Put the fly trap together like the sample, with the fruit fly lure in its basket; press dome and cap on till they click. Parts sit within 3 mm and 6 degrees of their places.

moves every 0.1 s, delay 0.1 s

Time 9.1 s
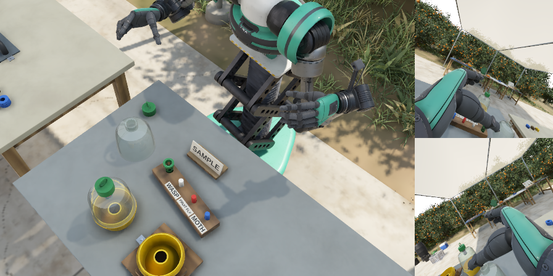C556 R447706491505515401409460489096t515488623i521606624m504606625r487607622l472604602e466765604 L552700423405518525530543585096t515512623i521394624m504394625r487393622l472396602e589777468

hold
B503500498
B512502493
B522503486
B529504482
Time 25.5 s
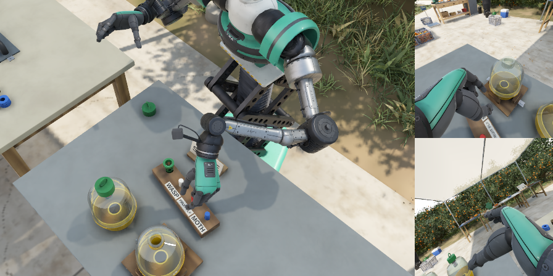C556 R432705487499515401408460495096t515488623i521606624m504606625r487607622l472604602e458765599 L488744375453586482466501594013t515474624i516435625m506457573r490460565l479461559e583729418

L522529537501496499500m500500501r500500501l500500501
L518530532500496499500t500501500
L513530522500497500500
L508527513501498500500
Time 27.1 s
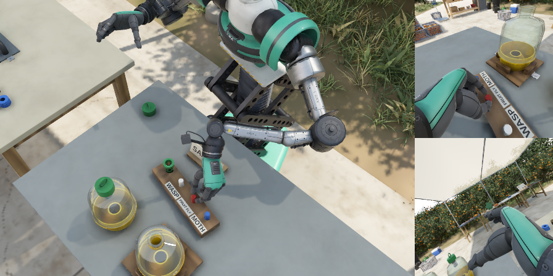C556 R432705487499515401408460495096t515488623i521606624m504606625r487607622l472604602e458765599 L490772389455587480459500591010t515471624i516435625m506457574r490460566l479460559e587735421

L499503499t500497501i500503501
Li500504500
Lt500495500i500506500
Lt500494500i501506500
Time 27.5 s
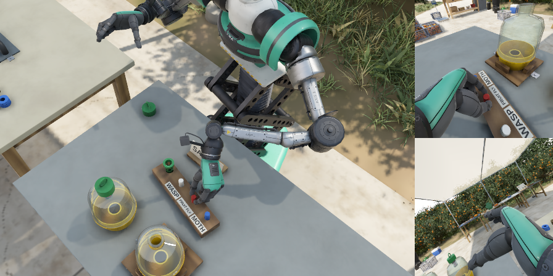C556 R432705487499515401408460495096t515488623i521606624m504606625r487607622l472604602e458765599 L490773388454587480459500591006t515468625i516438626m506456574r490460566l479460559e587736421

hold
Lt500496498i500504498r500500499
Lt501492497i501508497m500500498r500500497l500500498
Lt501488495i502512495m500500497
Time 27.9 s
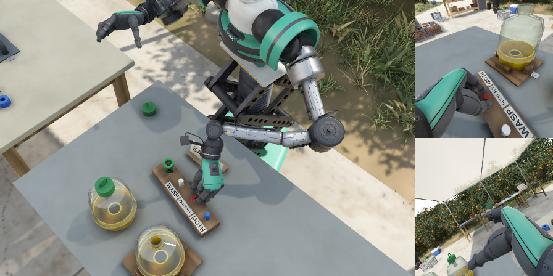C556 R432706487499515401408460495096t515488623i521606624m504606625r487607622l472604602e458765599 L490773388455587480459500591004t515467624i516440626m506456574r490460565l479460559e587736421

L500498500t501488496i502511496r500500497l501500497
L500491500i502512496m500500497r500500497
L500481501500501500500t501488497m500500497r500500497l501499498
L500472501500503500500t501492498i501508498m500500497r500500497l500500498
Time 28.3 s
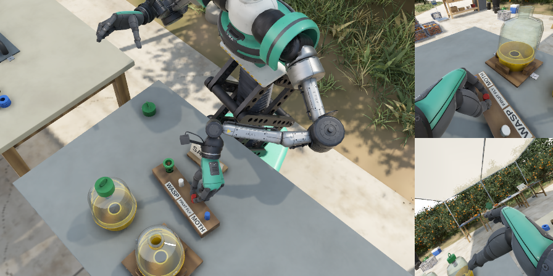C556 R432706487499515401408460495096t515488623i521606624m504606625r487607622l472604602e458765599 L490770388454587480460500591003t515466624i516441625m507456570r490460562l479460556e587735421

L498467503500506500500t500495499i500505499m500500497r500500497l500500498
L494464512500510500500m500500497r500499498l500500498
L490465521500513500500l500499499
L485476532500514499500t501494499r500498500
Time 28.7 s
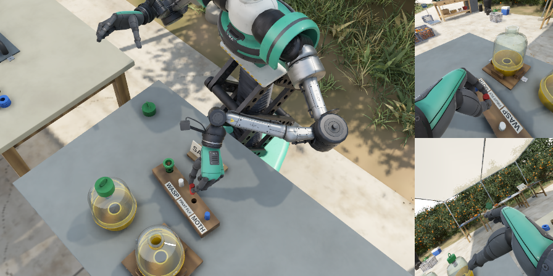C556 R432705487499515401408460495096t515488623i521606624m504606625r487607622l472604602e458765599 L488755393452587486472500596004t515467624i516440626m507456566r490459559l479460553e587731420

L482488539500514500500e489503498
L481497540501513500500e488506499
L483501536501512500500i501506498e488508500
L485502531500511500500t501494498e488508500
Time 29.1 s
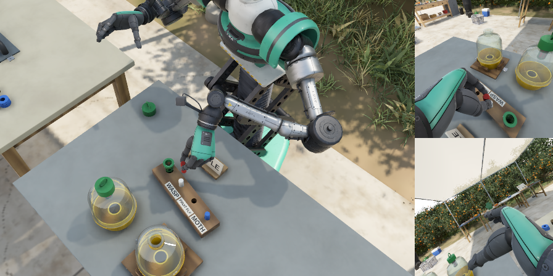C556 R432705487499515401408460495096t515488623i521606624m504606625r487607622l472604602e458765599 L480752410451587495490500600004t515467625i516440626m507456566r490458559l479459553e582734419

L488503525500509500500
L493501514
L498499505
hold
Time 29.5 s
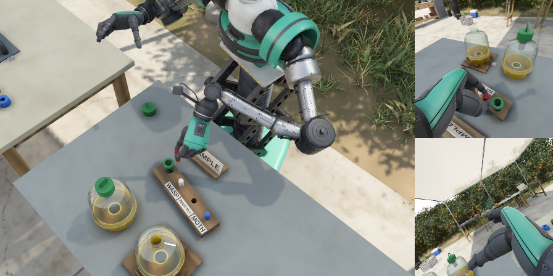C556 R432705487499515401408460495096t515488623i521606624m504606625r487607622l472604602e458766599 L477753417451587499498500600004t516467624i516440626m507456566r490458559l479459553e579736419

hold
L491502499
L483505499501500500500
L481505499
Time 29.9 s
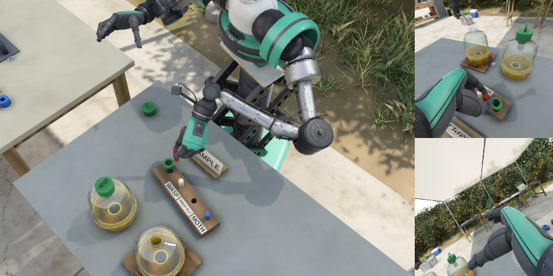C556 R432705487499515401408460495096t515488623i521606624m504606625r487607622l472604602e458766599 L473754416451587500498500600004t516467624i516440626m507456566r490458559l479459553e575738419

L485504499
L492505500500500501500
L498508500
L500512500
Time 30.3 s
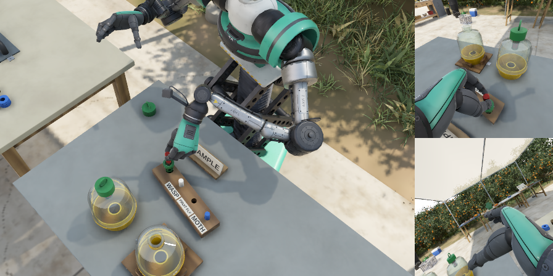C556 R432706487499515401408460495096t515488623i521606624m504606625r487607622l472604602e458766599 L469756416450587500498499600004t516467624i516440626m507456566r490458559l479459553e572740420

L500514500
L500516500
L500515500
L501513500
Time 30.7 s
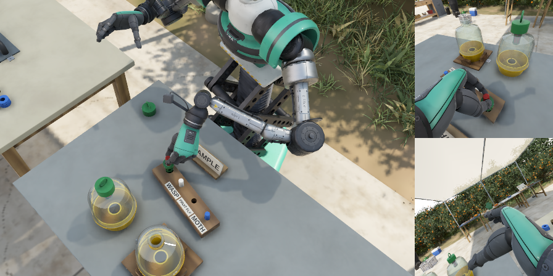C556 R432706487499515401408460495096t515488623i521606624m504606625r487607622l472604602e458766599 L469763416450587500499499600004t516467624i516440626m507456566r490458559l479459553e574742421

L501510500
L500506500
L500502500
hold
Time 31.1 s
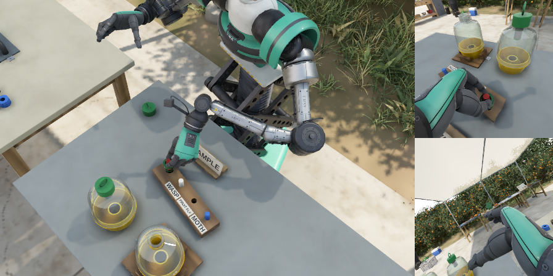C556 R432706487499515401408460495096t515488623i521606624m504606625r487607622l472604602e458766599 L469766416450587500498499600004t516467624i516440626m507456566r490458559l479459553e574742421

hold
L500499500t500497499i500503499
Lt500501500i500501500
Li500499500
L500499500t500501500i500498500
Lt500502500i500497500
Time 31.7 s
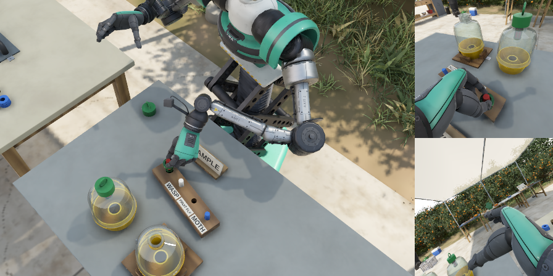C556 R432706487499515401408460495096t515488623i521606624m504606625r487607622l472604602e458766599 L469765416450587500498499600006t515469625i516439626m507456566r490458559l479459553e574742421

Lt500503500i499497500
Lt500508500i499492500m500500502r500500502l500500502
Lt500512500i500487500m500502504r500501505l501502503
L500502501t500511500i500488500m500502504l500502503
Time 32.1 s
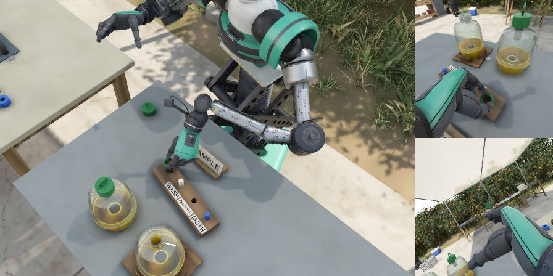C556 R432706487499515401408460495096t515488623i521606624m504606625r487607622l472604602e458766599 L469765416450587500498499600017t515476625i515431626m507457568r490458561l479460555e574742421

L500504501499500499500m500501504r500502503l500502503
L501507501m500499504r500500502l500500502
L501508500t500493500i500505500m500498504r500500502l500500503
L500507500i500506500
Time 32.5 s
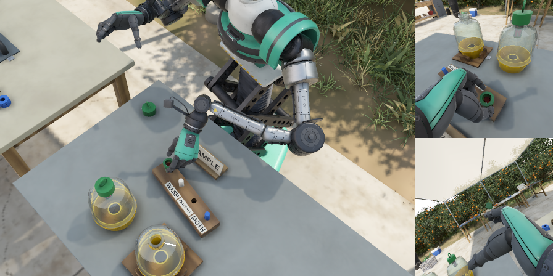C556 R432706487499515401408460495096t515488623i521606624m504606625r487607622l472604602e458766599 L469768416451587499499500600026t515482625i515425626m507457573r490459565l478461558e574743422

L500504500i500507500
Lt500495500i500507500
Lt500497499i500505499
Lt500492498i501508498m500500498r500500498l501499498
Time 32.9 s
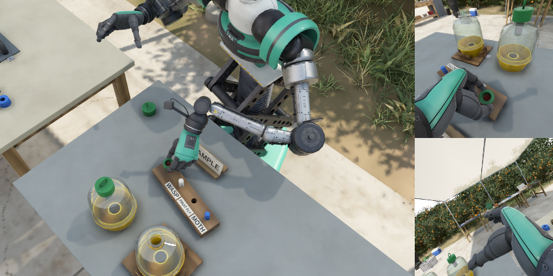C556 R432705487499515401408460495096t515488623i521606624m504606625r487607622l472604602e458766599 L469769416451587499498500600019t515477625i515430626m507456574r490459566l478461560e575744422

Lt500488497i501511497m500500497r500500497
Ll501499497
Lt501487497i502512497m500500497r500500497l501500497
L500498500i502512497m500500497r500500497
L500490500m500500497l500500498e499494498
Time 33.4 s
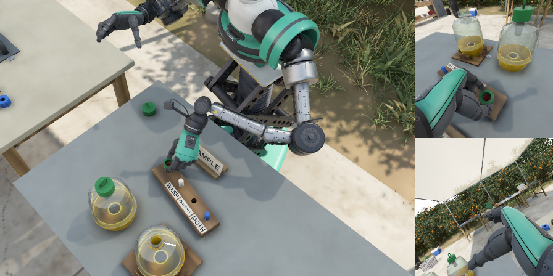C556 R432706487499515401408460495096t515488623i521606624m504606625r487607622l472604602e458766599 L469769416451587499498500600018t515476624i516431625m507456570r491459562l479460556e575744422

L500479500m500500497r499500497l500500498e497492496
L500469497500499501500e493491496
L501464493500498500500m500500497r500499497l500499498e492491495
L502461480500498500500
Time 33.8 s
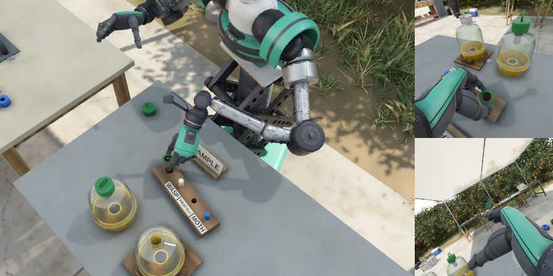C556 R432706487499515401408460495096t515488623i521606624m504606625r487607622l472604602e458765599 L469757415450587498497500600018t515476624i516431625m507456567r490459559l479460554e572740420

L503464468500497500500m500500497r500499498l500499498
L504467459500497500500
L505469456500497500500
L505469455500496501500m500499498r500499499l500499499
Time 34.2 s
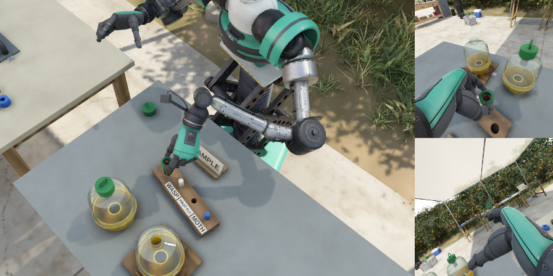C556 R432705487499515401408460495096t515488623i521606624m504606625r487607622l472604602e458765599 L471743399451587497493500600018t515476624i516431625m507456564r490459557l478459552e572734418

L504470455500496501500
L504470455500497501500
L504471455500497500500e491486496
L504471455499496500500e488484496
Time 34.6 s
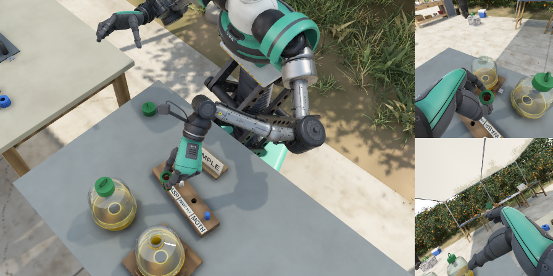C556 R432706487499515401408460495096t515488623i521606624m504606625r487607622l472604602e458766599 L472731379451587495488499599018t515476624i516431625m507455562r490458556l478458551e569729416

L504471455499496501500
L504471455500496501500
L504474454500496500500
L504479455499497500500
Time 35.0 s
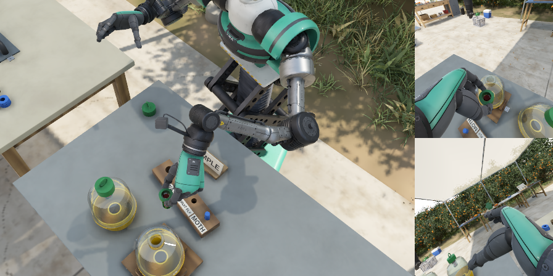C556 R432705487499515401408460495096t515488623i521606624m504606625r487607622l472604602e458766599 L474719360451587492483499598018t515476624i516431625m507455562r490458556l478458551e561723415

L503486458499497501500
L503499467499497501500
L502510478499497500500
L501510489
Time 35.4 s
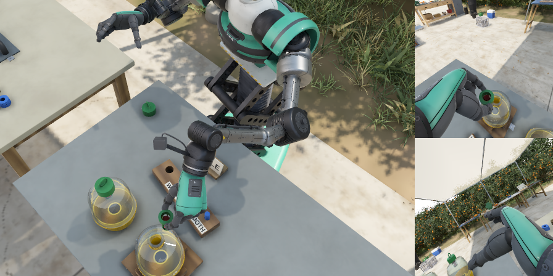C556 R432706487499515401408460495096t515488623i521606624m504606625r487607622l472604602e458766599 L476717345451587490479499598018t515476624i516431625m507455562r490458556l478458551e556719416

L500504496
hold
hold
L491501498
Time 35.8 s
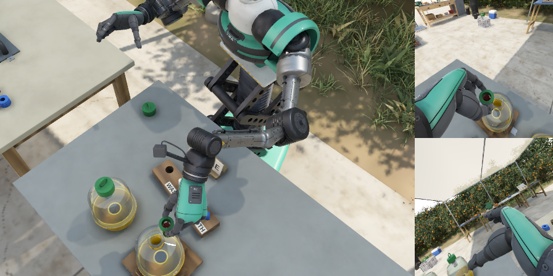C556 R432706487499515401408460495096t515488623i521606624m504606625r487607622l472604602e458766599 L476718344451587489478500598018t515476624i516431625m507455562r490458556l478458551e556720416

L482503495499500499500
L479503495
L483504496
L491506497
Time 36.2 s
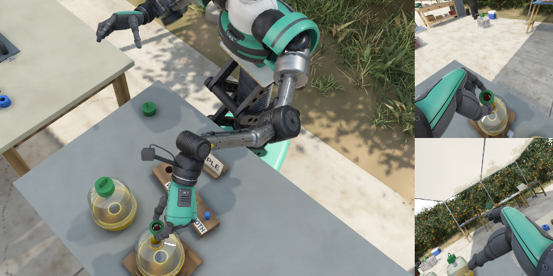C556 R432706487499515401408460495096t515488623i521606624m504606625r487607622l472604602e458766599 L468720342452587489478501598018t515476624i516431625m507455562r490458556l478458551e548718417

L498511499
L501516499
L501520499
L500522500
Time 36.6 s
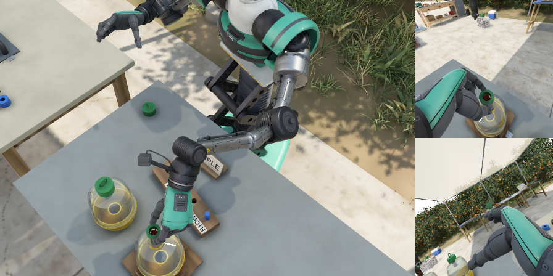C556 R432705487499515401408460495096t515488623i521606624m504606625r487607622l472604602e458765599 L468726341452587488478501598018t515476624i516431625m507455562r490458556l478458551e549721417

L500521501e508508499
L500518500
L501514500
hold
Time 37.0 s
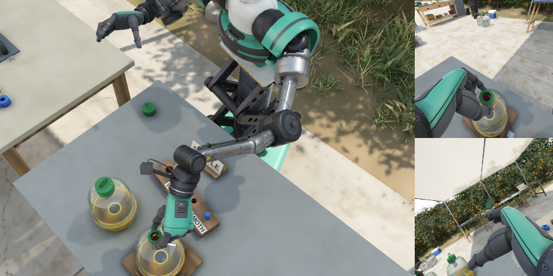C556 R432706487499515401408460495096t515488623i521606624m504606625r487607622l472604602e458765599 L467734342452587489479501598018t515476624i516431625m507455562r490458556l478458551e552724417

L500502500
hold
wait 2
L501499501t502491498i501509498
L501500501t500497500i500503500
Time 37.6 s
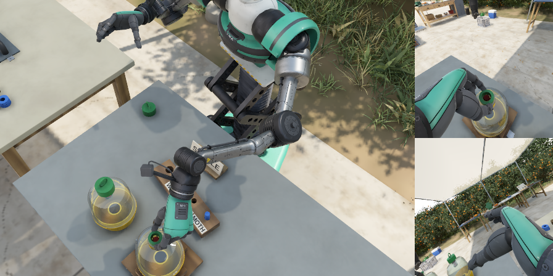C556 R432706487499515401408460495096t515488623i521606624m504606625r487607622l472604602e458765599 L467735342452587489479501598018t515476624i516431625m507455562r490458556l478458551e552724417

Lt500501500i500499500
L500501500t499501500i500499500
L500500500t499502500i500498500
Lt500502500i500498500
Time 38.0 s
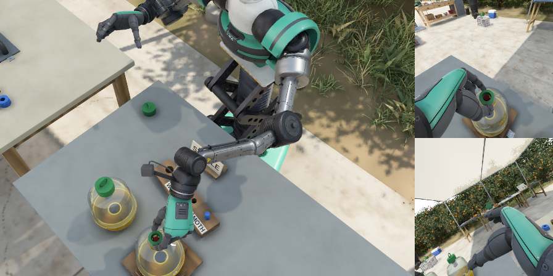C556 R432706487499515401408460495096t515488623i521606624m504606625r487607622l472604602e458765599 L468735342452587489479501598021t515478625i515429626m507455562r490458556l478458551e552725417

L500497500t500505500i500494500m500501502r500501501l500501501
L500489500t500506500i500494500m500501506r500503503l500500503
L500479503500501500500m500500507r500501506l500501504
L499475512500504500500m500500506r500501505l501503504
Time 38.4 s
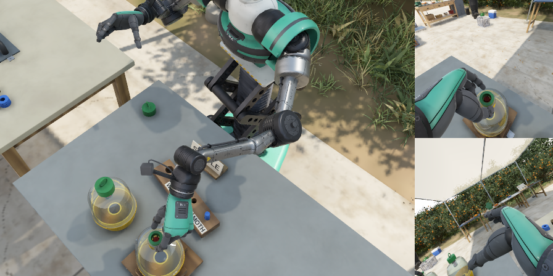C556 R432706487499515401408460495096t515488623i521606624m504606625r487607622l472604602e458765599 L468731342452587489479501598029t515483625i515423626m507456567r490460559l478459554e551723417

L497478523500507500500m499500506l501502505
L496494536500509500500t500506500i500494500r500500502
L495509546500510500500t500509500i500492500m500500503r500500502
L495517551500511500500r500500502l500500502e526516499
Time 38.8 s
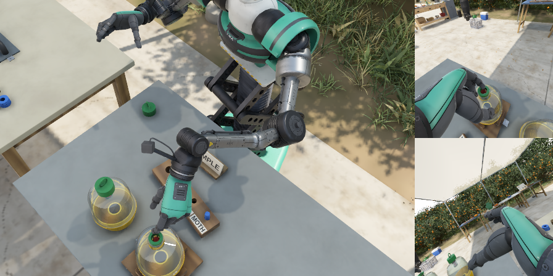C556 R432706487499515401408460495096t515488623i521606624m504606625r487607622l472604602e458765599 L466728356451587494491501600037t515489625i515417626m506456573r490460563l479461558e557726417

L494519552500511500500t500504500r500500502e525513500
L494520553500512500500r500500502
L494519553501512500500
L494519553501512500500
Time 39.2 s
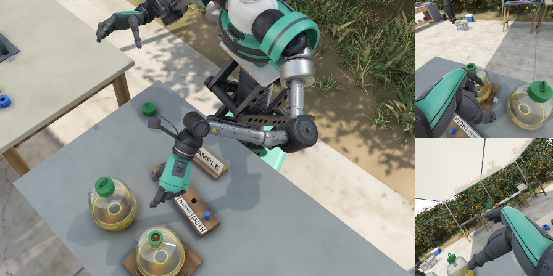C556 R432706487499515401408460495096t515488623i521606624m504606625r487607622l472604602e458765599 L463736379451587502507502600043t515493625i515414626m507456574r490460566l479461560e566731417

L493520553501511500500
L493520553501511500500
L493520553500512499500e506507502
L493519552500512499500
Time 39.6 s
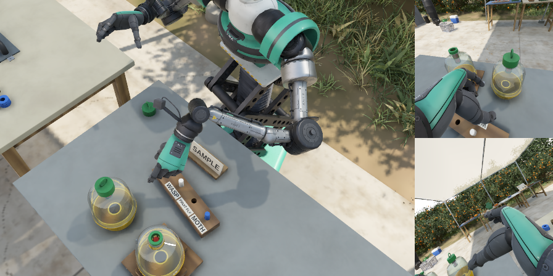C556 R432706487499515401408460495096t515488623i521606624m504606625r487607622l472604602e458765599 L460745402452587510523501597043t515493625i515414626m507456574r490460566l479461560e570735418

L493519552501511500500
L493519552501511500500
L494520552500512500500
L494520552500512500500
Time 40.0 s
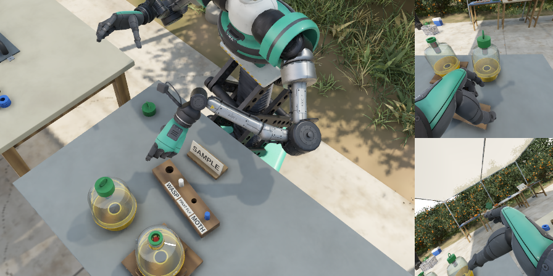C556 R432705487499515401408460495096t515488623i521606624m504606625r487607622l472604602e458765599 L458753424454587518539501592043t515493625i515414626m507456574r490460566l479461560e569740420

L493520553501511500500
L493520553501511499500e488512506
L493519552500511500500e487512507
L493519552500511500500e485514509
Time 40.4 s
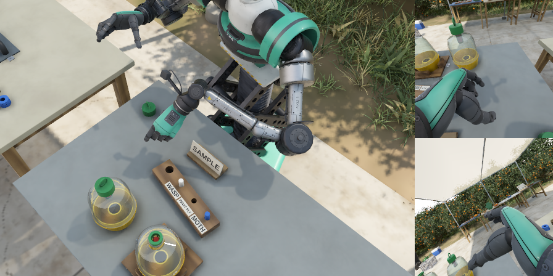C556 R432705487499515401408460495096t515488623i521606624m504606625r487607622l472604602e458765599 L455761447458587526553501585043t515493625i515414626m507456574r490460566l479461560e564746423

L493520552501511500500e484516511
L493519549501511500500e483515511
L494517546500510500500
L495514539500508500500
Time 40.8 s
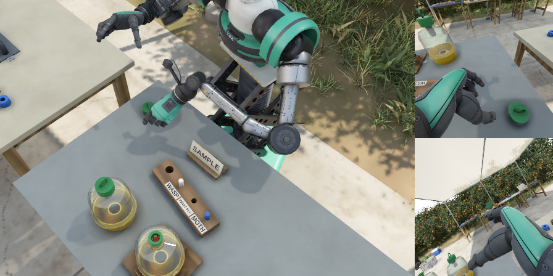C556 R432706487499515401408460495096t515488623i521606624m504606625r487607622l472604602e458766599 L452769468463587532566500575043t515493625i515414626m507456574r490460566l479461560e557753427

L496511531500506500500
L498507517500504500500
L500502506
hold
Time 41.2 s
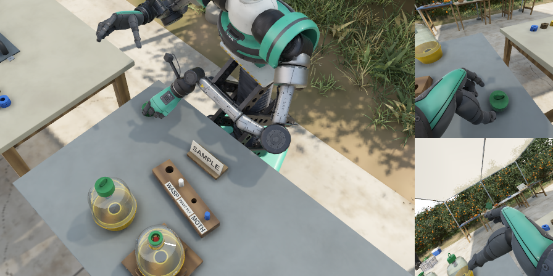C556 R432705487499515401408460495096t515488623i521606624m504606625r487607622l472604602e458766599 L451772477465587534570501571043t515493625i515414626m507456574r490460566l479461560e554755430

hold
Li500499500
Lt500502500i501496500m499501505
Lt500508500i503490500m499496523
Lt500515500i506484500m498472544
Lt500517499i506485499m499448544
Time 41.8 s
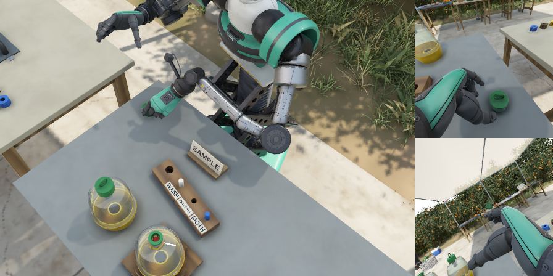C556 R432706487499515401408460495096t515488623i521606624m504606625r487607622l472604602e458766599 L452772477465587534570501571051t515497625i517407626m506456589r490460566l479461560e554755430

Lt500512498i506490498m500448527
Li503496499m503463508
Lm502482500
hold
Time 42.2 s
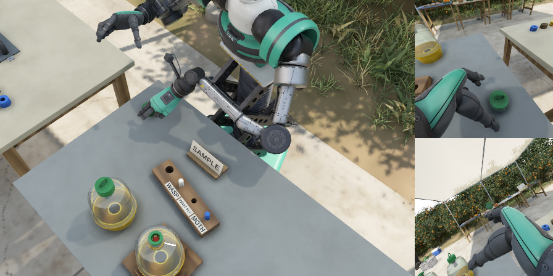C556 R432706487499515401408460495096t515488623i521606624m504606625r487607622l472604602e458766599 L451772477465587534570501571096t515512623i523396625m506399626r490460566l479461560e554755430

L500501501t500497501i500503501m500504500
L498504504t500491501i500510501m500511500
L495507507501500500500t500489501i500512501m500513500
L493508508t500488501i500511500m500512500
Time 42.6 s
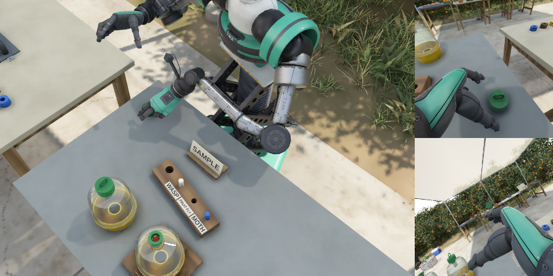C556 R432706487499515401408460495096t515488623i521606624m504606625r487607622l472604602e458766599 L451773478465587535570500571089t515506624i523402626m506403625r490460566l479461560e553756431

L494509508t500488500i500510499m500511500
L495510507t500489500i500509500m500505500
L495511506t500496500i500504500m500504500
L495511506m500501500
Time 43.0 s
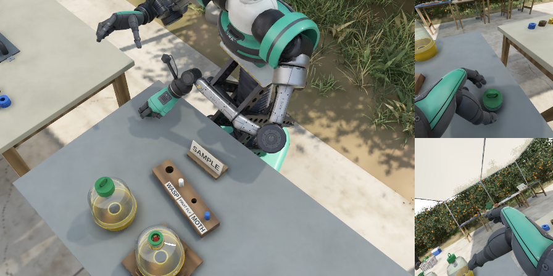C556 R432706487499515401408460495096t515488623i521606624m504606625r487607622l472604602e458766599 L448777481465587535570500571063t515492625i523414625m506414625r490460566l479461560e551759434

L495511505t500495500i500503500m500504500r500500499l500500499
L497508504t500499500i500502500m500501500r499500500l501500500
L498505502t500496500i500502500m500503500
Lt501484498i500509499m500509498r500499498l500500498
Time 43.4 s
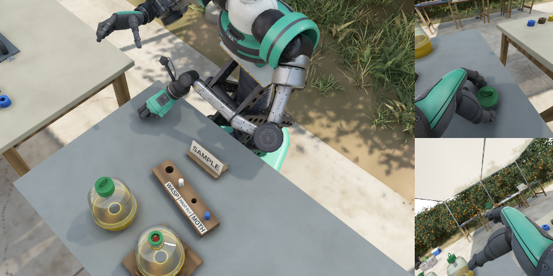C556 R432706487499515401408460495096t515488623i521606624m504606625r487607622l472604602e458766599 L447781483465587535570500571059t515490625i523417626m506417625r490460565l479461560e550760435

L500501500t500496500i500505500m500505500r500500501l499500500
Lt500497500i500505500m500504500r500500501l500500501
Lt500493499i500504500m500503500r500500501l501500501
L500500500t502476495i499511499m500510498r500499498l501499498
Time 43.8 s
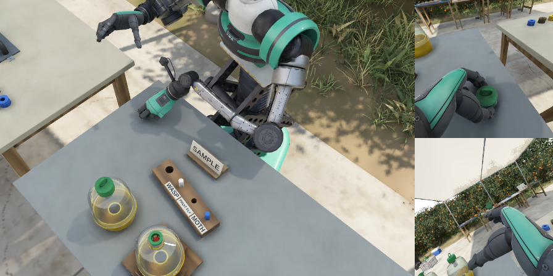C556 R432705487499515401408460495096t515488623i521606624m504606625r487607622l472604602e458766599 L446782483465587535570500571048t515485624i523422625m506422625r490460566l478461560e550760435

Lt503462488i499517496m500516495r500500497l501500497
Lt504462488i498519496m499517495r500500497
Lt504462487i498521495m499520494r500500497l501500498
L500498500i498521495r500500497l501500498
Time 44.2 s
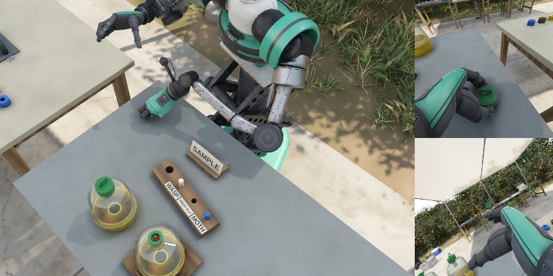C556 R432706487499515401408460495096t515488623i521606624m504606625r487607622l472604602e458766599 L446782483465587535570500571041t515479624i524423625m506423625r490460563l479461557e550760435

L500489500500499500500r500500497l500500498e496494497
L501479498500498500500r500500497l500500498
L503472490500495500500
L505470480501492499500r500499497l500499498
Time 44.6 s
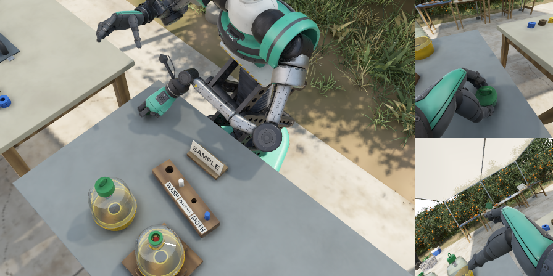C556 R432706487499515401408460495096t515488623i521606624m504606625r487607622l472604602e458765599 L447776482464587534569500573041t515480624i524424625m506424625r490460560l479461554e548758434

L508472467500490500500
L510477457500489500500
L512479452500488500500r500499498l500499498e517486484
L512479451500488500500e517484484
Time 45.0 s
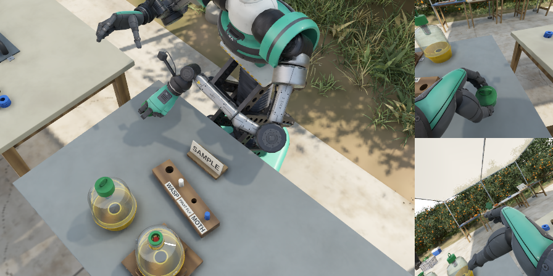C556 R432706487499515401408460495096t515488623i521606624m504606625r487607622l472604602e458765599 L450765467459587529557499582041t515480624i524424625m506424625r490459557l479460553e553753429

L512479450500488500500e517485486
L511479450500488500500r499498499e516486489
L511479450500488500500e514486490
L512479451499488500500e513485491
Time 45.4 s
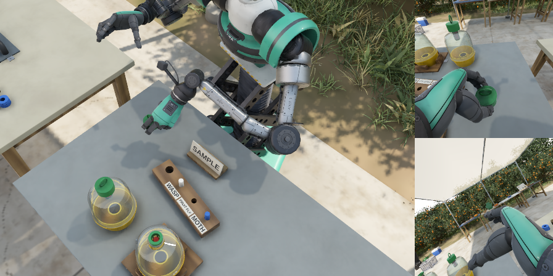C556 R432705487499515401408460495096t515488623i521606624m504606625r487607622l472604602e458765599 L454757445455587522542499591041t515480624i524424625m506424625r490457556l478459551e560747424

L512479451499487499500e512486492
L511479451500487500500e510486493
L511480451500488500500
L511480451500488500500
